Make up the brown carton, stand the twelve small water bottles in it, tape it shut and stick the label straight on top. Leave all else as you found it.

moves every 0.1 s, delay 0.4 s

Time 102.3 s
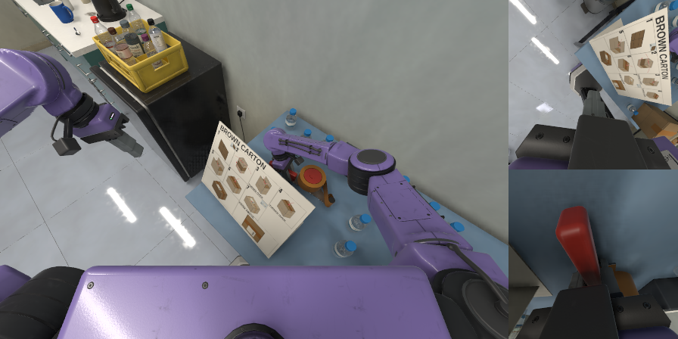C560 R541688349537590477553500585026e569599306 L428602321530596500596470500000e368564251 E500560

hold
R502501501 L503500502
R501494501 L514501507501503497500
R501485501501500501500 L526502513503506494500
R501468502503499505500 L537502518504509492500
R503452504506500508500e543472502 L542502520505511491500
R507440509509503513500e556468496 L544502520506512490500
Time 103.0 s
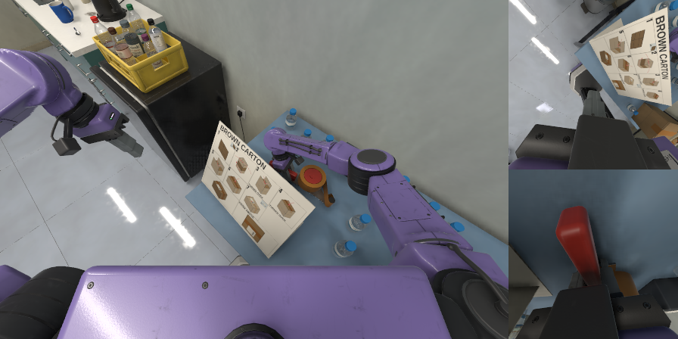C560 R541688349537590477553500585026e569599306 L428602321530596500596470500000e368564251 E500560

R513435515512506517500 L545502520506512490500
R519432522515509521500 L546502520506511489500
R524431526516511522500 L546502521506511489500
R526431529517512523500e560474472 L546502521506511489500
R528430529517512523500e554479469 L545502521506511489500
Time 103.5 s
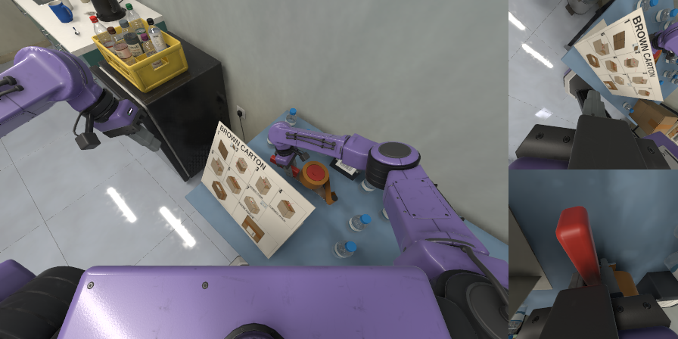C560 R541677350530594482553499585026e580592306 L439602326537593500592463489000e371558257 E500560

R528430530517512523500e548484467 L545502521506511489500
R529429530517512523500e542485467 L544502521506511489500
R529429530517512523500e537486467 L545502521506511489500
R529429530517512523500e532489468 L545502520506511490500
R529429530517512522500 L545501520506511490500
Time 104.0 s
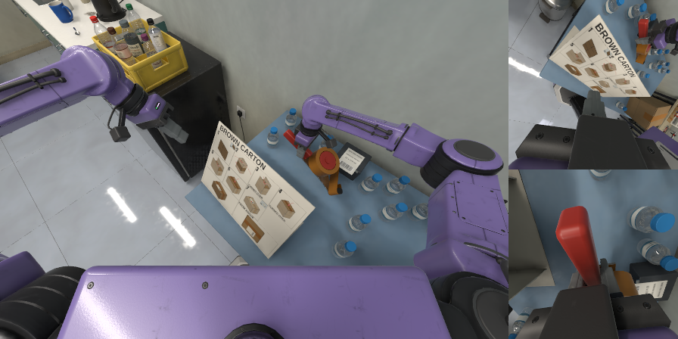C560 R550651360497600502565500576026e607580295 L457603335550586500583452472000e377552271 E500560

R529428530517512522500 L545501520505511490500
R530428530517512523500 L544501521506511489500e524511532
R530427530517512523500 L544501520505511489500e525513531
R531427530517512523500 L544502520506512489500e527516531
R531426530518512523500 L545502520506511489500e529516530
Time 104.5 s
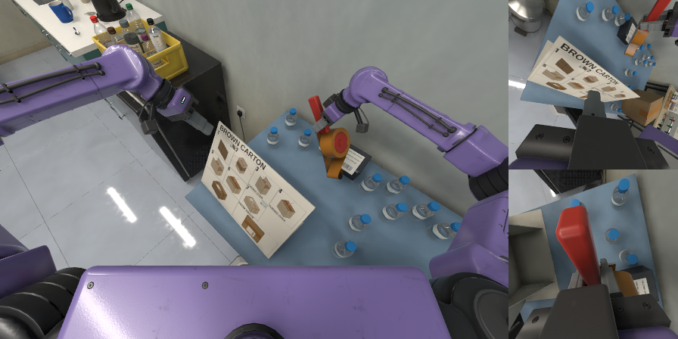C560 R559628370472593524574506567026e618577285 L472604342559580498573445459000e383552281 E500560

R532426530518512523500 L545502520506511489500e531516529
R532426529518512523500 L544501520506511489500e532519528
R533425529517512523500 L544501520505511489500
R531428527517511522500 L542501519505511490500
R524446520512509517500 L531501514504508492500
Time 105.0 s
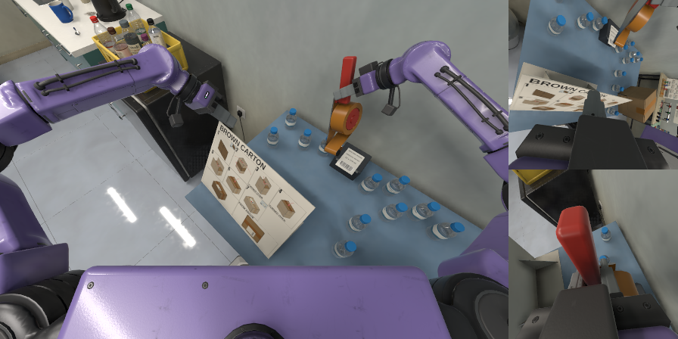C560 R570602382452574548581516557026e624574277 L488605349569573493558440445000e393556292 E500560

R515467512 L519500508
hold
hold
hold
R499498499501500500500
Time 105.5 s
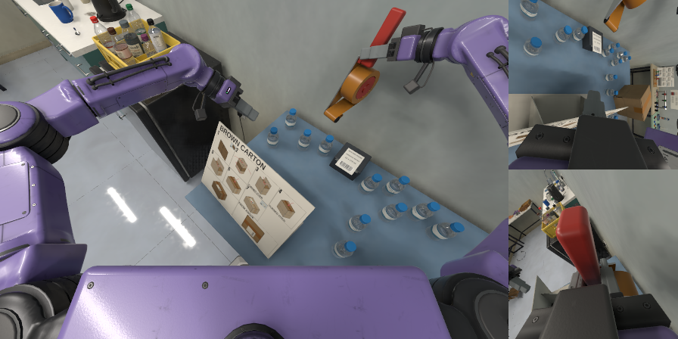C560 R581576392443546568582528550026e626572274 L504606357576564487542437435000e405563302 E500560

R500499499
hold
hold
hold
hold
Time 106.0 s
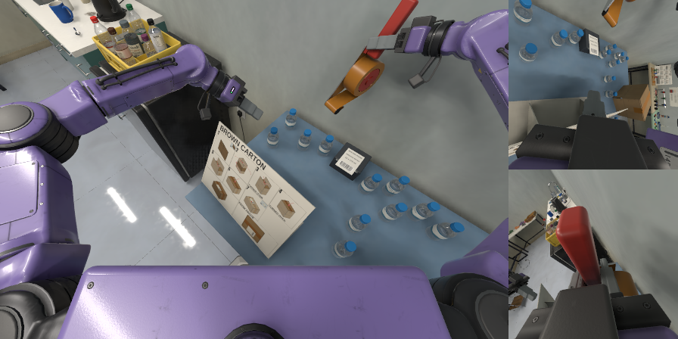C560 R583573394443541571582530548026e626572274 L506606358577562487539437433000e407564303 E500560

hold
hold
hold
L500499499 B498500498
B491500492
B480500484
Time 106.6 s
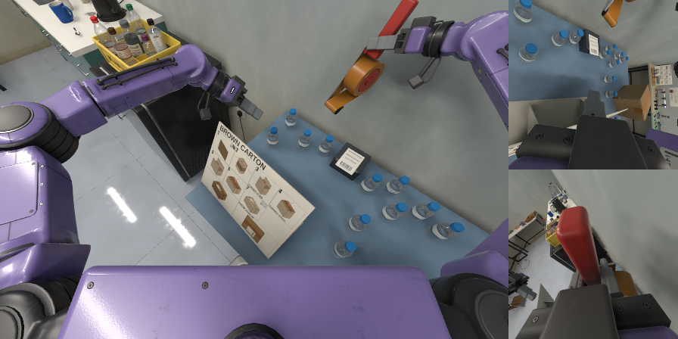C560 R583573394443541571582529549026e626572274 L506606358577562487539437433000e407564303 E500560

B468501474
R502495492 L502497494 B458501464
B449502456
R503496494 L502498496 B441503451
B435504445
B430504443
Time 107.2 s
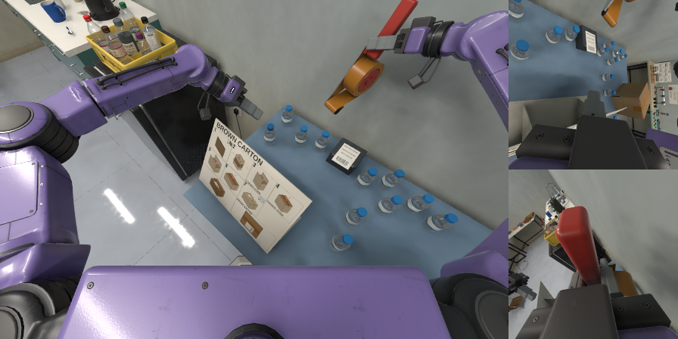C560 R583574393443542571582530549026e626572272 L506607357577562486539437433000e407564301 E500560

B427504442
L499498498 B425504441
B425504439
B427504441
B432504445
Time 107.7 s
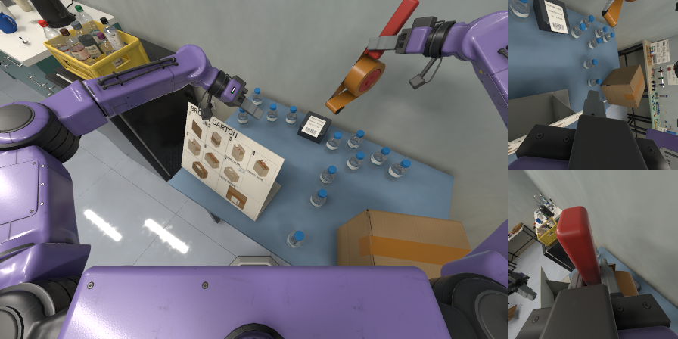C560 R584573393443541571582530549026e626572273 L506606357577562486539437433000e407564302 E500560

B438503450
B445503457
B453502464
B463502471
R498500502 L498501501 B473501480
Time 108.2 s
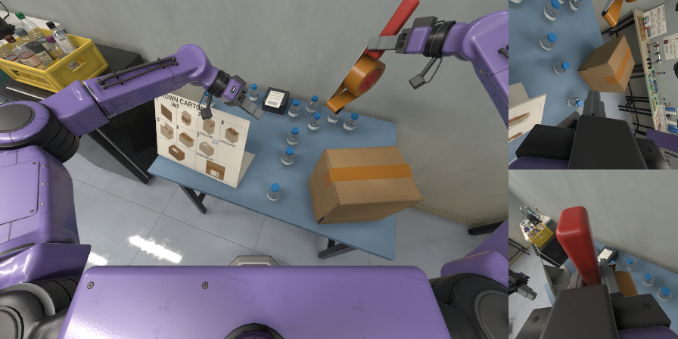C560 R584573394443541571582529549026e626572275 L506606358577563487540437433000e407564304 E500560

B484501489
R496501504e499503501 B496501494
Re499503501 L497501503 B508501485
R498501504 L498501503 B518500466
L501501503 B526499445
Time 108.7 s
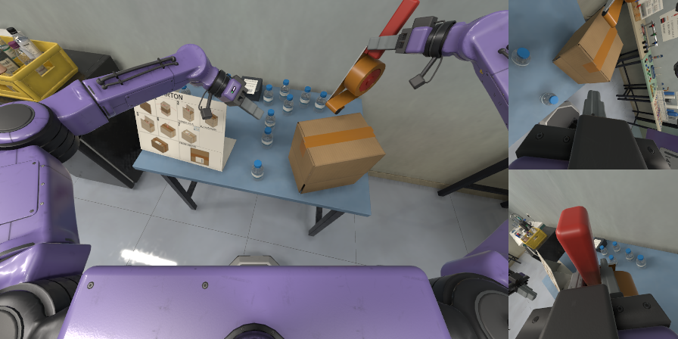C560 R584572394443541571582529549026e626572275 L506606358577563487540437433000e407564304 E500560

R507500500 L505501501 B532499432
B535498427
R504499498 L503500499 B535498427
B532498432
B526499446
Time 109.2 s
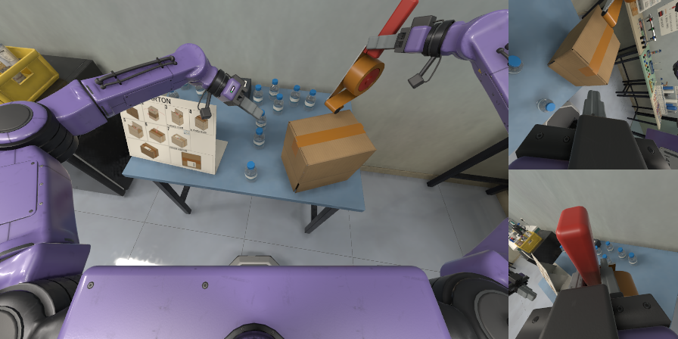C560 R584572394443541571582529549026e627573274 L506605358577562487539437433000e408564303 E500560

R497497497 B517499463
R498497497 L498498497
R497496497
R495496497 L496498496
hold
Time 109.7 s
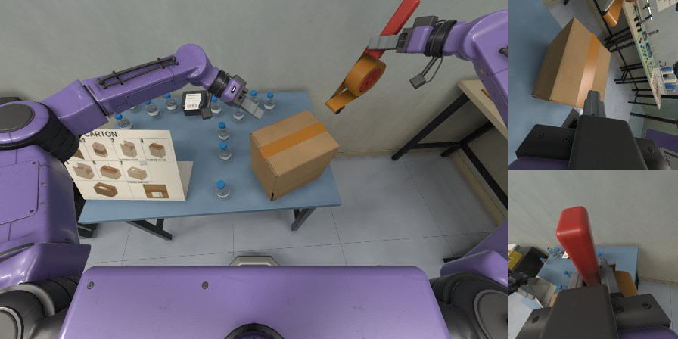C560 R584573393443541571582530549026e626572273 L506606357577562486539437433000e407564302 E500560

hold
hold
L501500500
hold
hold
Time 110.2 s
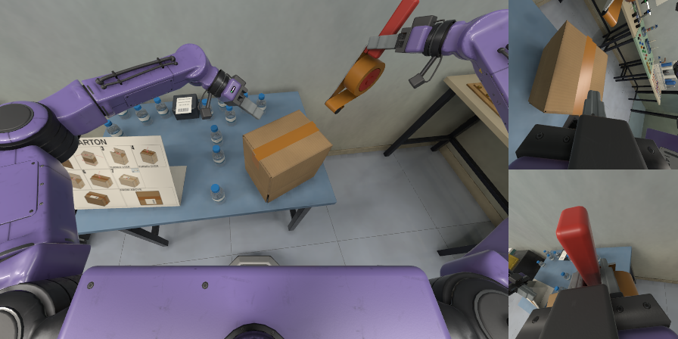C560 R583572394443541571582529549026e626573275 L506605358577562487539437433000e407564304 E500560

hold
hold
hold
hold
hold
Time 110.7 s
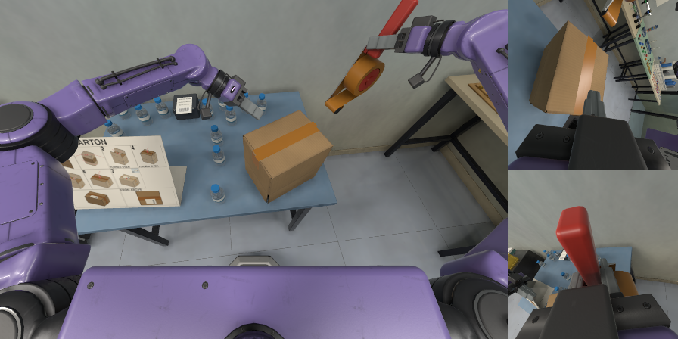C560 R583572394443541571582529549026e626573275 L506606358577562487539437433000e407564303 E500560

R499509497 L499518498
R498521497 L500537498
R498532496 L500555497
R497537496 L501561498
R498538496 L500556498
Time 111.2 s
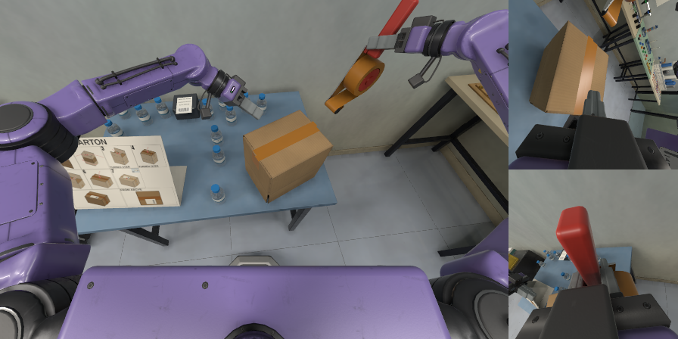C560 R583573394443541571582529549026e626573274 L506606358577562487539437433000e407564303 E500560

R497540495 L499547498e502525500
R493546493 L499530498
R488552491499500500500
R482548488
R479538486
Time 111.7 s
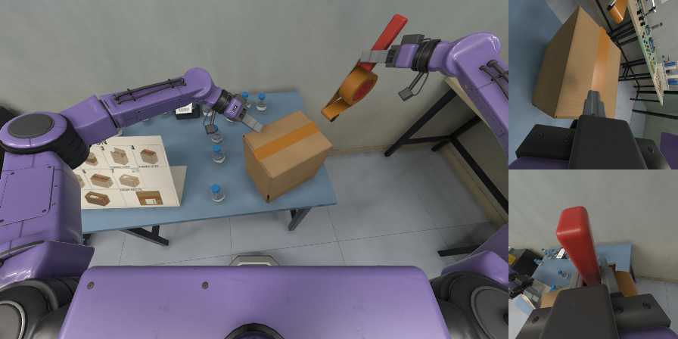C560 R583584393443541571582529549026e627576271 L506624357577562486539437433000e408572304 E500560

R476523485 L500505500
R476511486
R482504489
R487499493
R492491496
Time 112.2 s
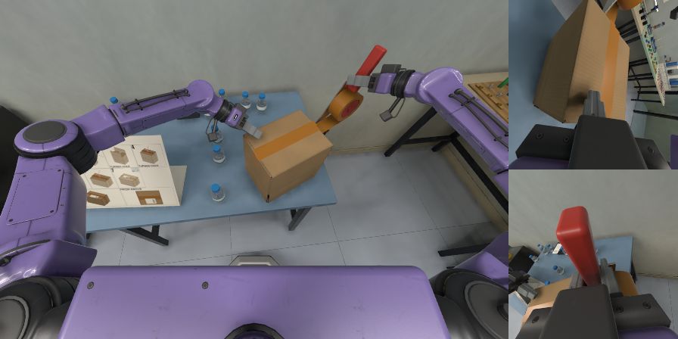C560 R579600390443541571582530548026e628578269 L506629357577562487539437433000e408575304 E500560

R494484498
R494477498
R494474498
R494472498e500496500
R495471499e500497500
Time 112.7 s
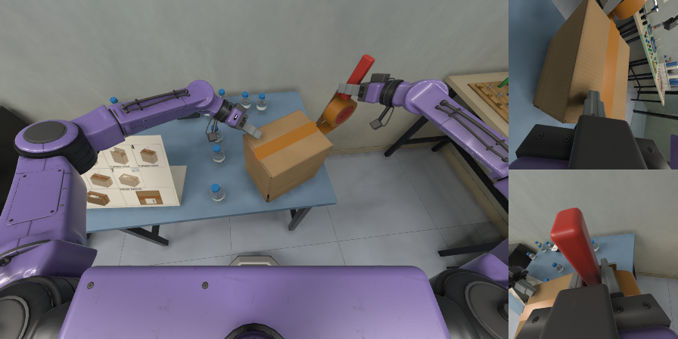C560 R573602387445542572583527548028e629578267 L506629357577562487539437433000e408575304 E500560

R497470500499500502500
R498469500500500501500
R495468499502500498500
R492469497504500494500
R486476493506500491500
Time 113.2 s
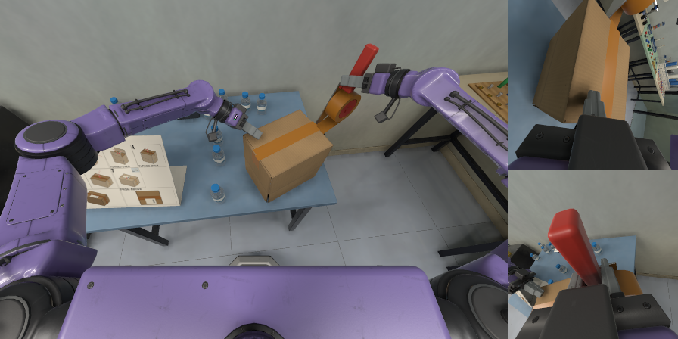C560 R572594386444542572583527549028e629576267 L506629357577562487539437433000e408575304 E500560

R480486490506500489500
R477494487507500488500
R474499486507500488500
R473502485507500489500
R472503484507499489500
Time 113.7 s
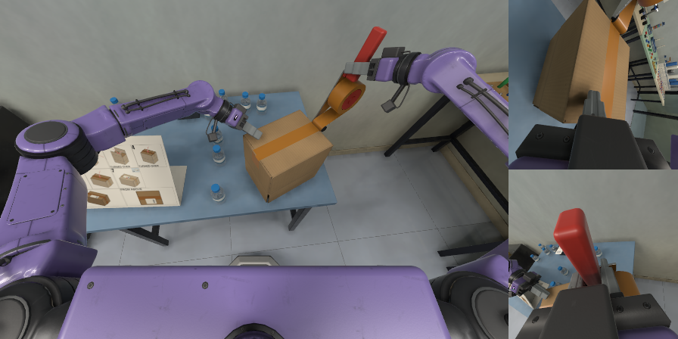C560 R570584385446543573584522549026e629573268 L506629357577562487539437433000e408575304 E500560

R469505483507499488500
R466506481507499487500e498503504 Le501500500
R463507480507500486500
R461508480506500487500
R460509480506500487500
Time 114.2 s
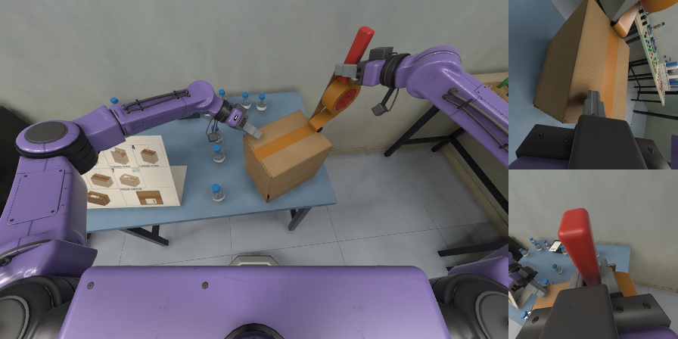C560 R561582380453543577586505550026e630572267 L506629358578562487539437433000e409575305 E500560

R460510481506500488500
R459510480505500488500
R459510480505500489500
R457512479505500490500
R457513479505500490500
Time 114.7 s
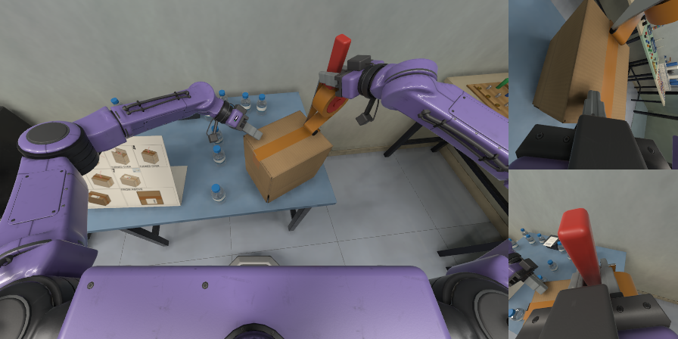C560 R549581372460542581586485550026e629573270 L506630358578562487539437433000e409576305 E500560

R466512483
hold
hold
hold
hold
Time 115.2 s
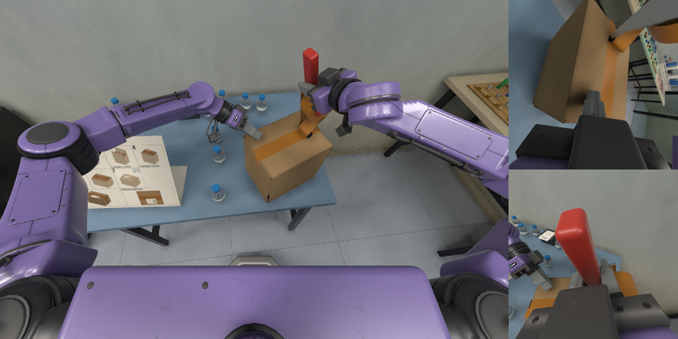C560 R534582364467540586582466547027e625573277 L506630358578562487539437433000e409576305 E500560

hold
R485509494499500498500e493507511
R472511487501500495500
R460513479503500491500
R454514476504500490500
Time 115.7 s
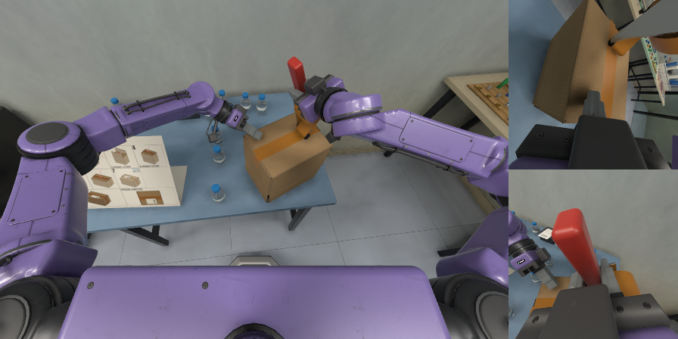C560 R529583361469539587580461546027e622574281 L506630358578562487539437433000e409576305 E500560

R452514475505499490500e461508538
R452513474505499490500e456509538
R452513474505499490500
R452512474505500490500
R452512474504500490500
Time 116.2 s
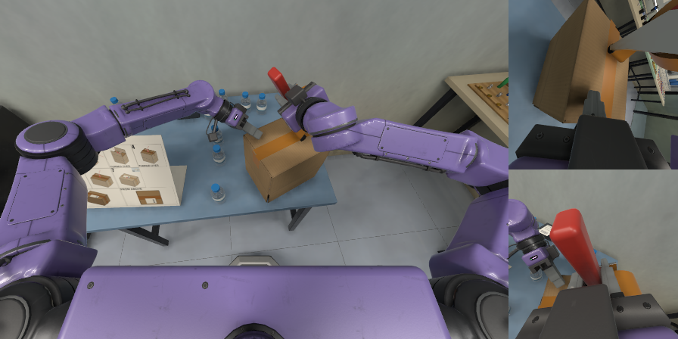C560 R519584355474537589575450543028e616574288 L506629357578562487539437433000e409575305 E500560

R451511473504500490500e438512530
R451511473504499491500
R452511473504499492500
R452511473504499493500
R452510473503500494500
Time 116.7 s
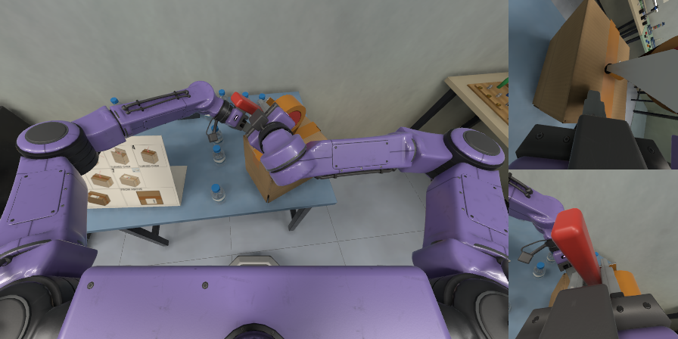C560 R502588345479533592567436538028e599577302 L506629357578562487539437433000e409575305 E500560

R452510473503500494500e435521505
R452510473503500494500
R455511475503499494500
R461513478503499495500
R476516486
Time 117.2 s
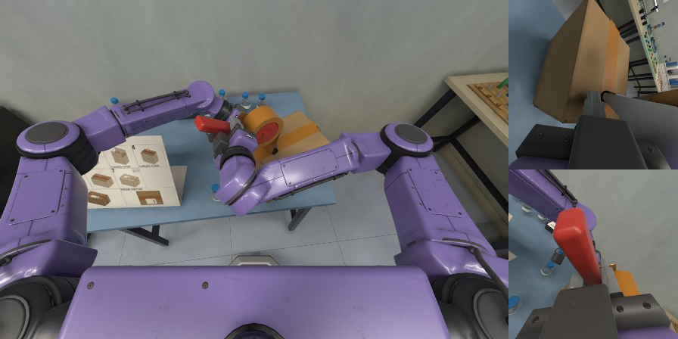C560 R484592335483529594558426534027e576582310 L506629357578562487539437433000e409575305 E500560

R492520495
R504523503
R511525508 L500505500
R512523508
R510525507
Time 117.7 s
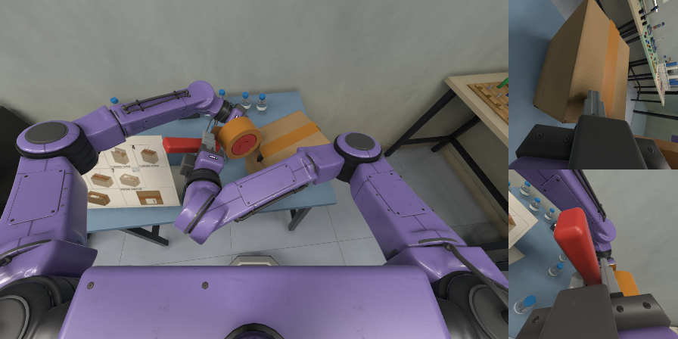C560 R470595326485525596551419530027e555588309 L506629358578562487539437433000e409575305 E500560

R509527507
R508527506e506505499
R507520505
R506510504
R508497505499500501500
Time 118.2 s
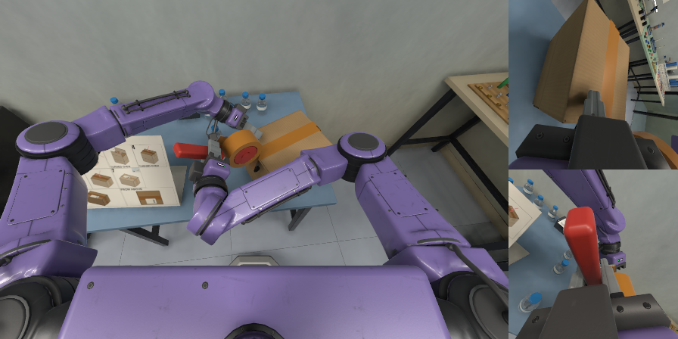C560 R472605327483527595555423532028e558588309 L506629357578562487539437433000e409575304 E500560

R511486507497500505500
R516477511493501511500
R520473513491501515500
R516472511490501517500
R509471506491500515500
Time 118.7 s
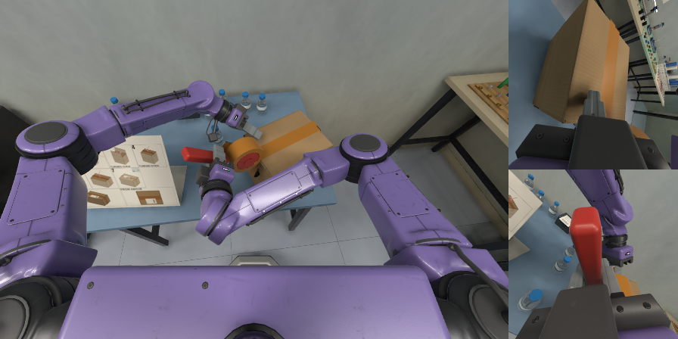C560 R474610329482528594556424533029e562589309 L506629357578562487539437433000e409575304 E500560

R499467501493500512500
R491460498495500510500e493494501
R492448502496500509500e493491502
R496441506496500508500e498487503
R501451507497500506500
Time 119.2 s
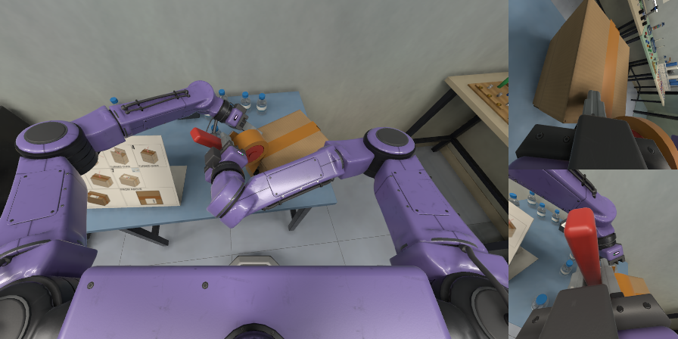C560 R478600331476536590570441541027e570585310 L506629357578562487539437433000e408575304 E500560

hold
R501485503500500502500
R500494502
hold
hold
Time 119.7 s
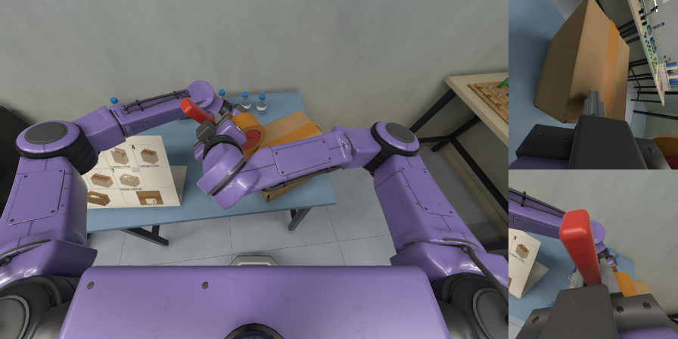C560 R477584332473538588575451544026e569582310 L506629357578562487539437433000e409575304 E500560

hold
hold
R501500501
R502501502
hold
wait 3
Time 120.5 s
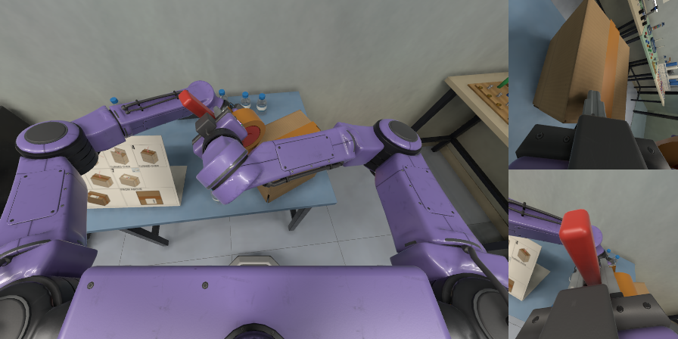C560 R477581333472538588576452544026e569580311 L506629357578562487539437433000e409575304 E500560

R519490505492500494500 L498495500
R539482509483500489500 L497485500
R558475513475500485500e539478496 L496476500
R568475512471499484500 L497468500
R572480511470499484500 L498466499
R574487510469498483500 L499465499
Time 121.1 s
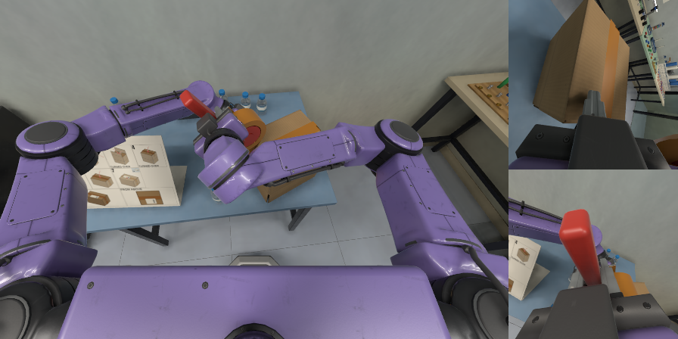C560 R478582333473539588576452545026e570580311 L506629357578562487539437433000e409575304 E500560

R573500510469498483500e546479483 L500465499
R571513509469498483500e542487482 L501466499
R564527507469499483500e532494485 L501466499
R556539505468499483500e525492487 L502466499
R547550502468499483500e518493490 L502465499
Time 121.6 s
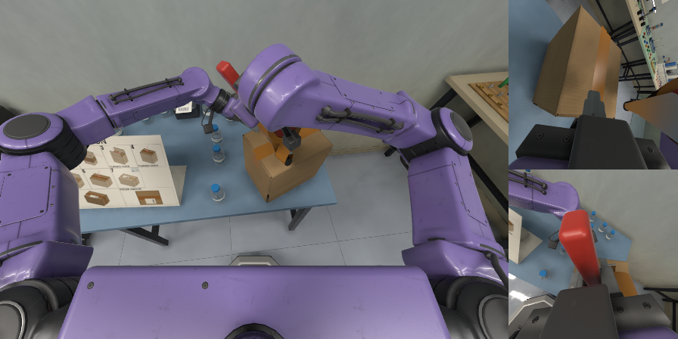C560 R501574338483571568567457561027e586570307 L505618357577562487540437433000e406569303 E500560

R541559501468499483500 L501465499
R537566500468499482500 L501465499
R536569500468500482500e500500500 L501465499
R536570499468500482500e494497503 L502466499
R534565499470500483500e489498506 L502468499
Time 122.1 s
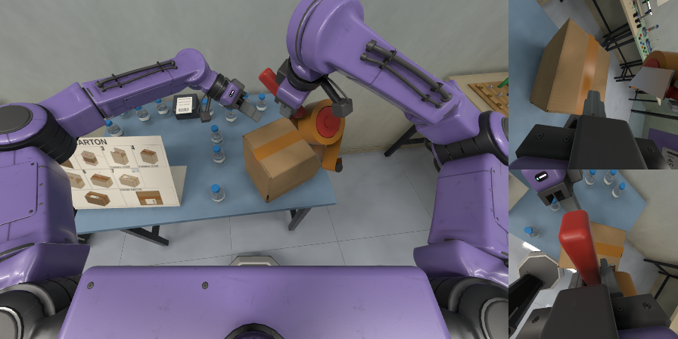C560 R524585341499594535558472576026e598567302 L505607357577563487540437433000e406563303 E500560

R526548499478500487500e489498506 L501476499
Re493500504
R507511499494500496500 L500493499e500500500
L500497499
hold
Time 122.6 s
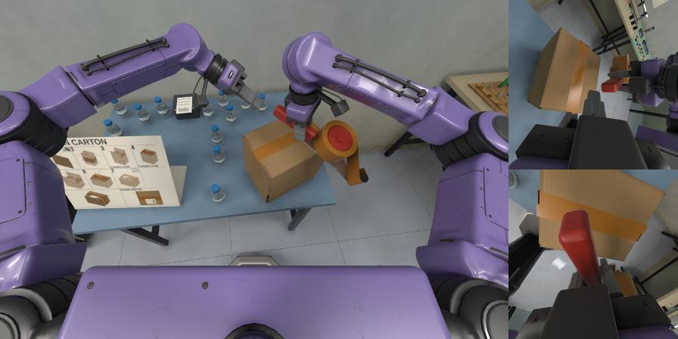C560 R537610341520598496553493584026e598567302 L506594357577562487540437433000e407557302 E500560

hold
hold
hold
hold
R500498499499500498500
